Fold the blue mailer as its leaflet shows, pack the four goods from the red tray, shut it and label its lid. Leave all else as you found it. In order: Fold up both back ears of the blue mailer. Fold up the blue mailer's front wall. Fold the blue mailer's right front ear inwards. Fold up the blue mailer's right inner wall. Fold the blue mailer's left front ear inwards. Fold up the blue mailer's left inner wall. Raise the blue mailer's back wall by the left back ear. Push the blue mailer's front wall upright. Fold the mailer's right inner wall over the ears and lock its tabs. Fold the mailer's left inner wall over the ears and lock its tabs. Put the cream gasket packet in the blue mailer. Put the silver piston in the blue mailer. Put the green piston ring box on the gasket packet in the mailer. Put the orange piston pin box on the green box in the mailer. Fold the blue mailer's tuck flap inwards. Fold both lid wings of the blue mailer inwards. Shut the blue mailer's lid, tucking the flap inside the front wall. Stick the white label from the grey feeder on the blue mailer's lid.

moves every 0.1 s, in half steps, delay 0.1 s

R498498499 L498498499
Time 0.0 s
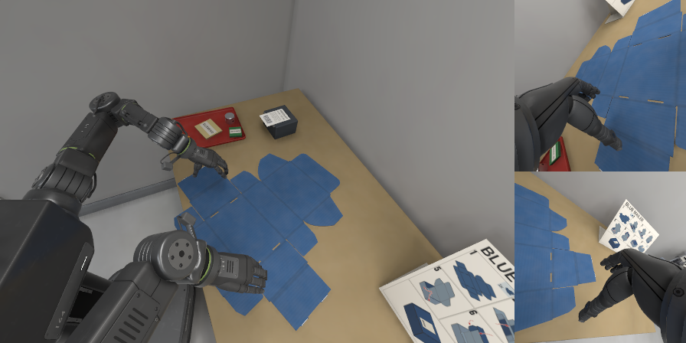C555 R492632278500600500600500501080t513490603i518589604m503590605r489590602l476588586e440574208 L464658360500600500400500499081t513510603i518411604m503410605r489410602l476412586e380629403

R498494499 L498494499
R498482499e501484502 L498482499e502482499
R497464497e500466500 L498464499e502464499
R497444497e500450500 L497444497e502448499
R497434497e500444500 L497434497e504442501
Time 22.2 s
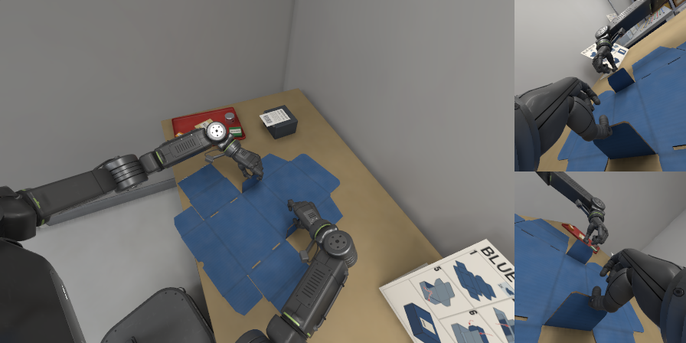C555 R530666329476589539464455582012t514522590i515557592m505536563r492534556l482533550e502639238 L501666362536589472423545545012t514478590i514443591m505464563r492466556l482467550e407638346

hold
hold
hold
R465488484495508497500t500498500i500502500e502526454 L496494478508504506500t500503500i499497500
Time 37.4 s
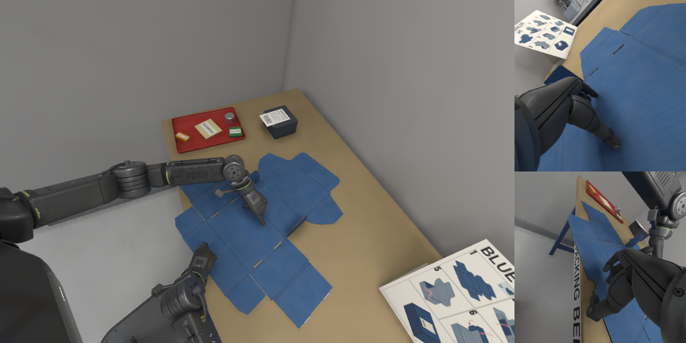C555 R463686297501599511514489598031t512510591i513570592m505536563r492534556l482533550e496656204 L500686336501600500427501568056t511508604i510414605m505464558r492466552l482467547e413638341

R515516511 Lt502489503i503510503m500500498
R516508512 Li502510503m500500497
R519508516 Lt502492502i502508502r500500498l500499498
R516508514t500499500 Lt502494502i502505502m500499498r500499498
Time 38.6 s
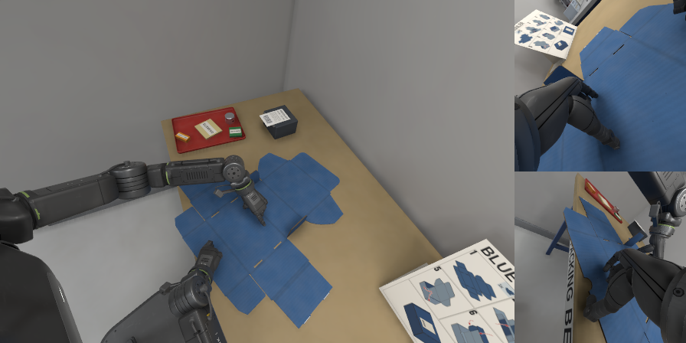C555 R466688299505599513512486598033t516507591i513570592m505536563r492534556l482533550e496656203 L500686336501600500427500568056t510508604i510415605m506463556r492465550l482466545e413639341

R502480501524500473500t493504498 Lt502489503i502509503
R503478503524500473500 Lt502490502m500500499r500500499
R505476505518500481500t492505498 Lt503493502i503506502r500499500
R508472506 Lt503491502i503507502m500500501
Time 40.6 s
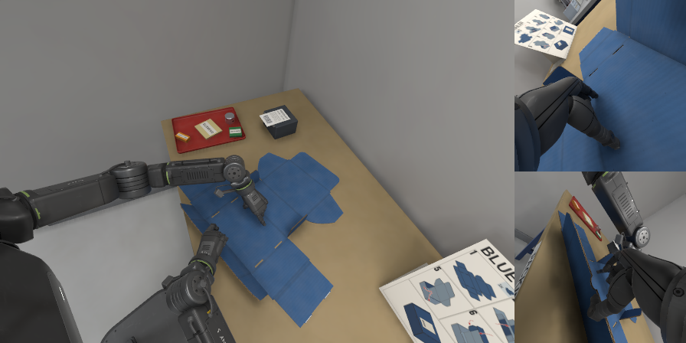C555 R474668307522593530501469595030t511510591i513570592m505536563r492534556l482533550e501650207 L501686336501600501427500568056t510508604i510416605m505463558r492466551l482467546e413638341

R559492561495474495500 Lt503497501l500500501
R561504561495474495500 Lt502497501i503500500m500500501r500500501
R556522558495474495500 Lt502496501i503503501m500500501l500500501
R550540551497474495500 Lt502491502i503508502
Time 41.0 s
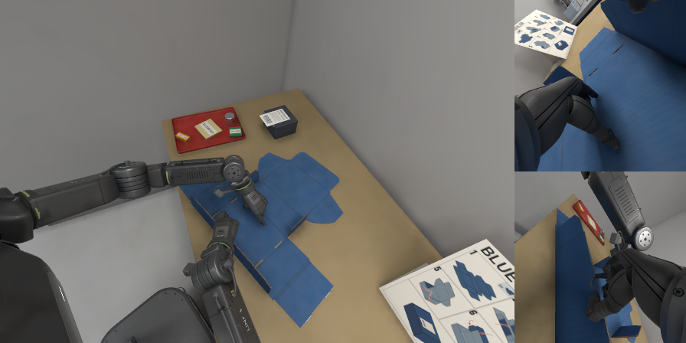C555 R483666316520593529486473595032t513509591i513570592m505536563r492534556l482533550e506643213 L500686336501600500427500568056t510508604i510415605m505463559r492465553l482467548e413638341

R539550539499476496500 Lt502488503i502509503m500500497r499500498l500500498
R525550526501480498500 Lt502490503i502506502m500500497
R517544516504484499500 Lt502492502i503504501
R511534512504488499500 Li503505502m500500499r500499498l500499499
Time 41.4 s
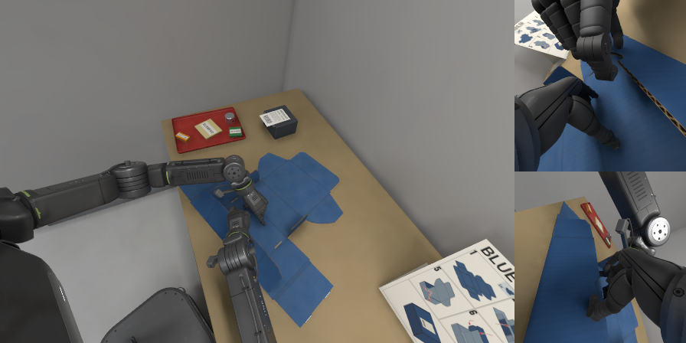C555 R490673323518593530473475593031t512510591i513570592m505536563r492534556l482533550e508640217 L501686336501600500427500568056t510508604i510416605m505463558r491466552l482467547e413638341

R508528508504490499500 Lt502489503i503510503m500500498l500499499
Lt503487503i503511503r500499498l501499498
Rt501498500 Lm500500498r500499498
Rt501497500 Lm500500498l500499498
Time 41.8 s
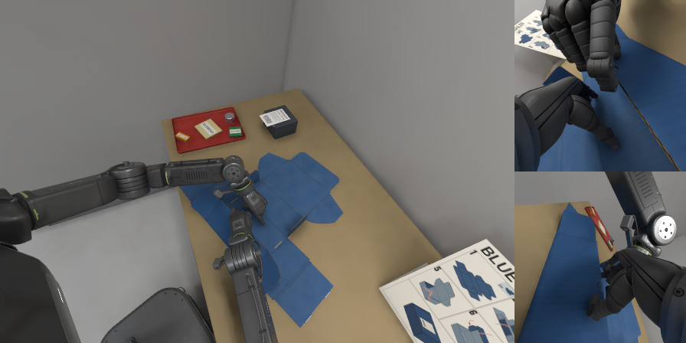C555 R491675324518593533467474591030t512511590i513570592m505536563r492534556l482533550e508639217 L500686336501600501427501568055t509507604i509416605m505463555r491465550l482466545e413639341

Lt504488503r500499498
Lt504491502i504507502m500499498
Rt501496501 Lt504493502i504505502m500499500
Lt503494502i503504502m500500501r500501501l501501501
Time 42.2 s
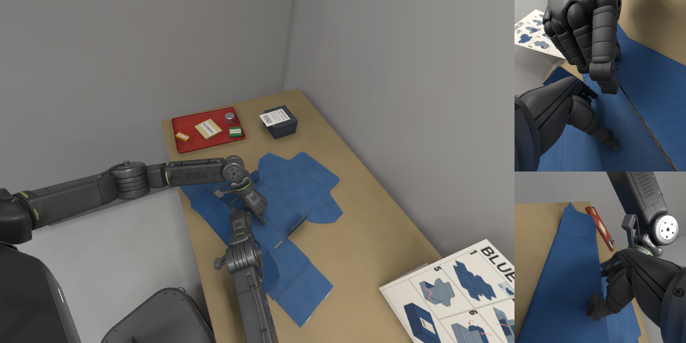C555 R491675324518593533467474591030t512510590i513570592m505536563r492534556l482533550e508639217 L500686336501600501427500568055t509507604i509416605m505463553r491464548l482465543e413638341

R498506499501504502500 Lt503495501i503503501m500501503r500501502l501501502
R489488490497514503500t502496500 Lt503496501i503502501m500501503r500501503l501501503
R478470479497522505500t502496500 Lm500501503r500501503
R469456467502526506500e494512479 Li503501501m500500503l500501502
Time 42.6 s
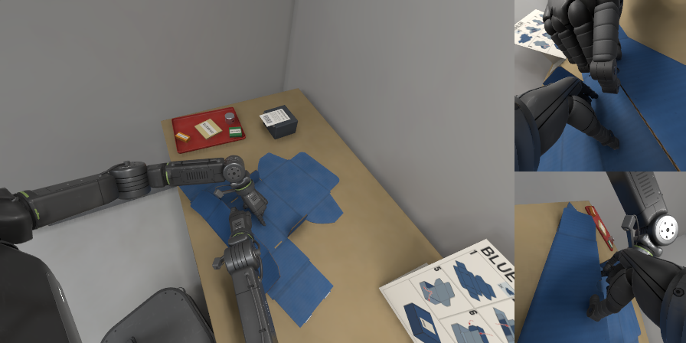C555 R490675324518593532469475592031t512509591i513570592m505536563r492534556l482533550e508640217 L501686336501600501427500568056t510508604i510416605m505463556r492465549l482466545e413638341

R460452459503526505500 Lt502496501r500501502
R457456455505524505500 Lt502497501i502501500m500500502l500501502
R463468462503520503500t499500500 Li502501500m500500502r500500502
R477482477503512503500t499501500
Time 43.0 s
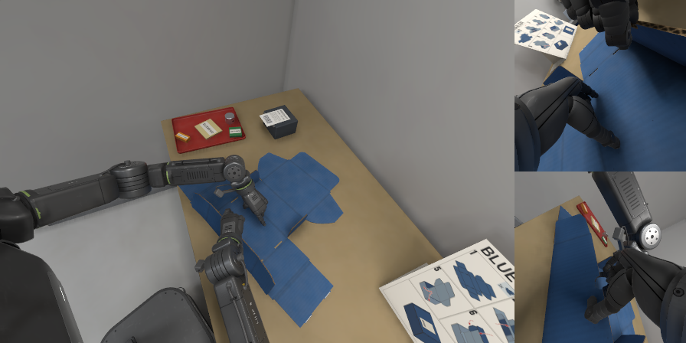C555 R485668318520593530483473595034t514506591i513570592m505536563r492534556l482533550e507642213 L501686336501600501427500568056t511508604i510415605m505463559r492466552l482467547e413638341

Rt499502499 Li502500500l500500501
Lt502497501m500500501
Rt499502499 Lr500501501
Lt502498501m500500501
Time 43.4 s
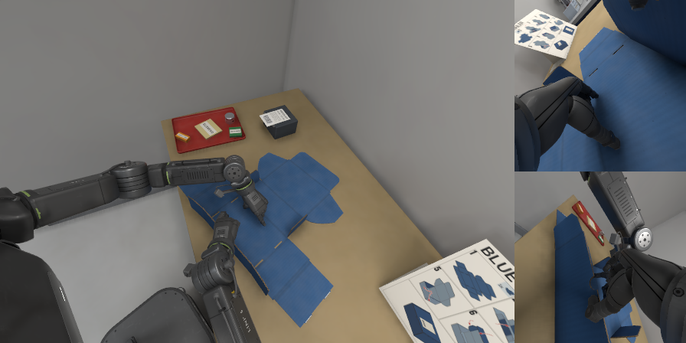C555 R482666315520593530488472595032t513508591i513570592m505536563r492534556l482533550e506643212 L501686336501600500427500568056t511509604i510416605m505463561r492466554l482467549e413638341

Rt499501499
Ll501500501
hold
R498500501 Lt502493502i502503501
Rt499500500 Lt502489503i502508502m500500498r500500498l500500498
Lt502488503m500500497
Lr500500497
Lt502487503i503510503m500500497l501500498
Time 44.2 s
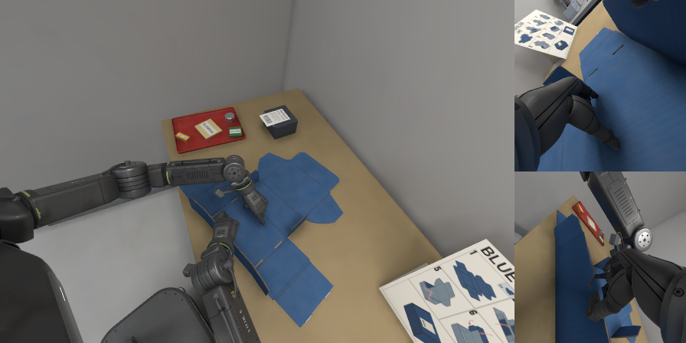C555 R482666314520593530488472595031t513509591i513570592m505536563r492534556l482533550e506643212 L501686336501600500427500568055t510508604i510417605m505463559r492467553l482467548e413638341

R501502502 Lr500500498
R498498501t499498502i500503503 Lt502486503m500500497r500500498l501499498
R490482492500504500500t501492509i500508510 Lr500500498l500500498
R486464477501506502500t497487513i500508512 Lt502487503m500500498r500500498
R503462448500500508500t499490511 Lt502489502i502510502m500500498r500499498l500500498
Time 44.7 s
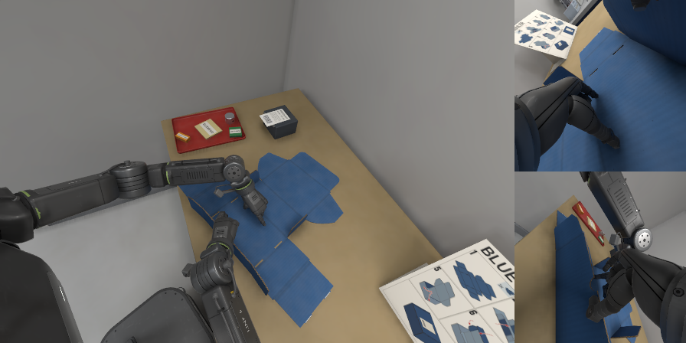C555 R481665314520593530488472595035t512507594i512573596m505536563r492534556l482533550e506643212 L501686336501600500427500568055t510507604i510416605m505463555r492467550l483467545e413638341

R530474418498490515500t499495505i500503504 Lt502490502i502509502m500499498
R558490390495478522500t501500500 Li502508502l500499499
R575500375492472527500 Lt502492502i502507502r500499499l500499500
R580504372493472529500 Lt502494502i502505502m500500501r499499500
